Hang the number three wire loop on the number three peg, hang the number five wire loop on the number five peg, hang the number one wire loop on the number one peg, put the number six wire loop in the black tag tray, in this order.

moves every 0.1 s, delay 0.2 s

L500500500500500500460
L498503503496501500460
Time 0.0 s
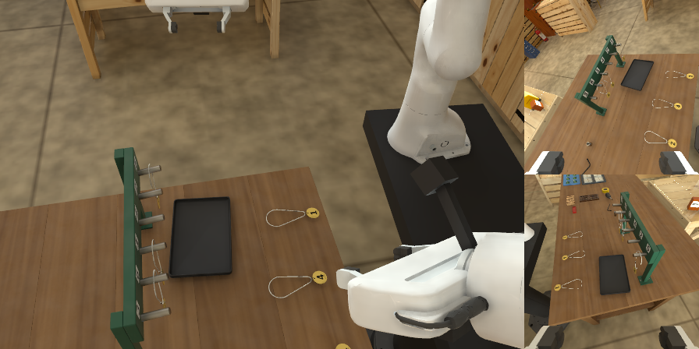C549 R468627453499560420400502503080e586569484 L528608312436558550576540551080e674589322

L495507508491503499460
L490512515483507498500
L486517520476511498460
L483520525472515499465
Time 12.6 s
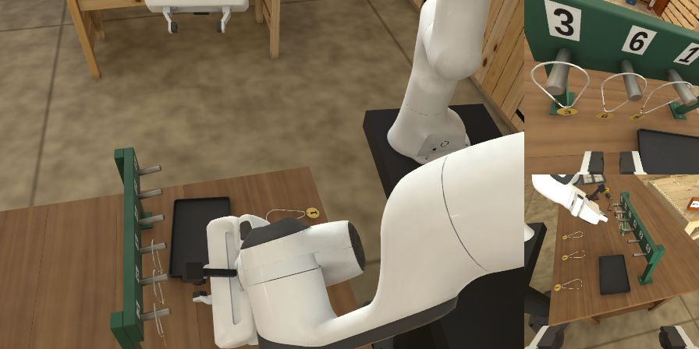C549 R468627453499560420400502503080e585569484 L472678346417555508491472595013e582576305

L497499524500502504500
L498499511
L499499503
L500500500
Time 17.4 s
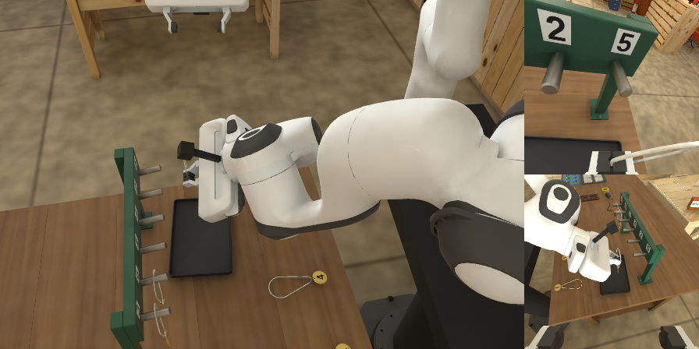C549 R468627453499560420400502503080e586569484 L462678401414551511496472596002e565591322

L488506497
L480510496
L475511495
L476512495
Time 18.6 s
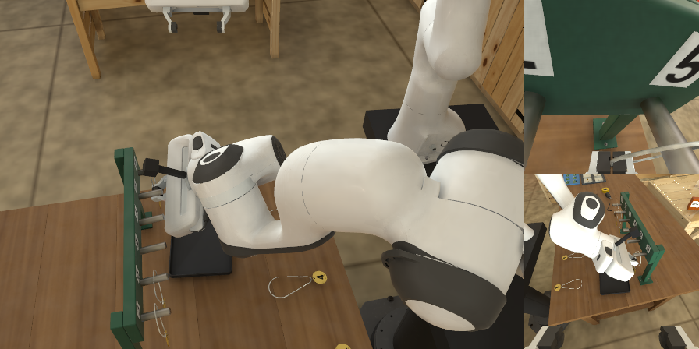C549 R468627453499560420400502503080e586569484 L445686398414550510495473596002e555604321

hold
hold
hold
hold
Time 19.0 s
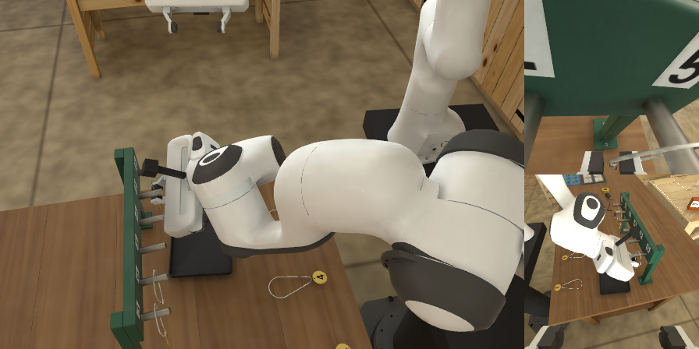C549 R468627453499560420400502503080e586569484 L445686398414550510495473596013e555604321

L504498501
L509496502
L517492504
L524491505500501498500
L533492507498501494500
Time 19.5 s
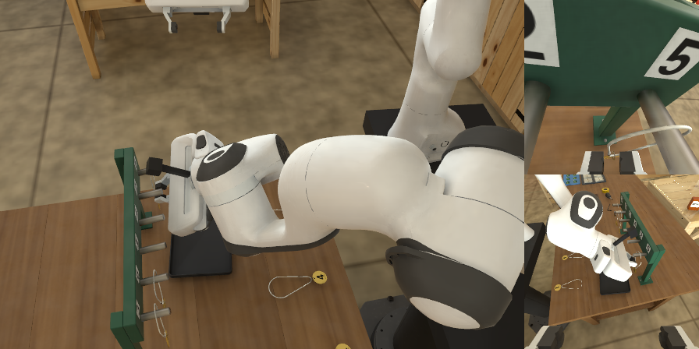C549 R468627453499560420400502503080e586569484 L449684398414550510495472596013e557601321

L539496507497501489500
L546502509495502483500
L548507508494503479500
L550511509493505477500
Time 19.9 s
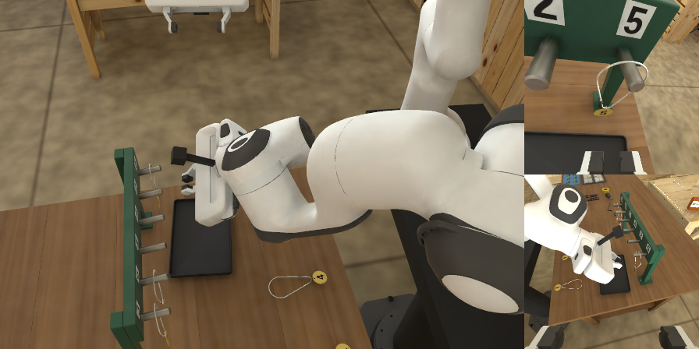C549 R468627453499560420400502503080e585569484 L466682402423563510494477597013e564592321

L550512509492507477500e508491492
L550514509492508476500e503495491
L550516508492509476500e500498492
L550518508493509476500
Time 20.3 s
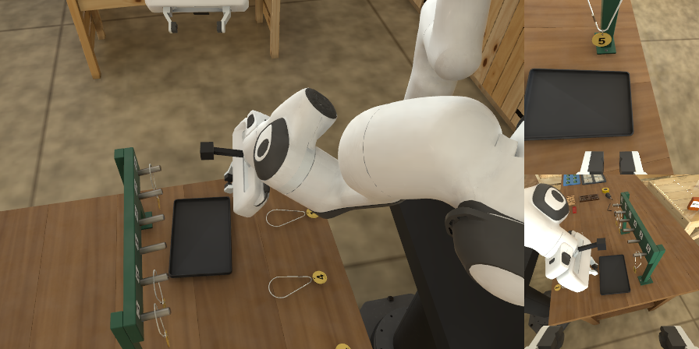C549 R468627453499560420400502503080e586569484 L490688406453588507499492600013e568588318

L549519508494508475500
L546520508496507475500
L541519508497506476500
L532515505498504481500
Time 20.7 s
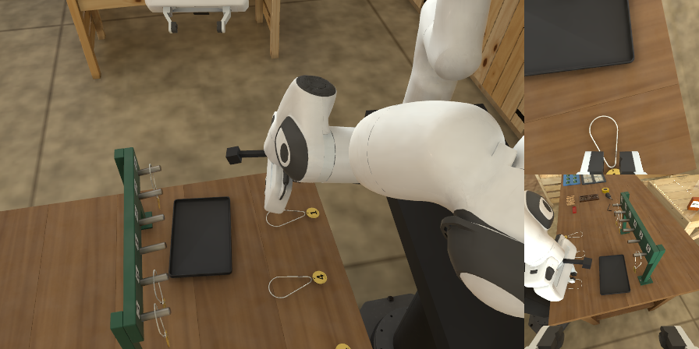C549 R468627453499560420400502503080e586569484 L511697409487599503510499600013e566589315

L521510504499502486500
L511506502499501492500
hold
hold
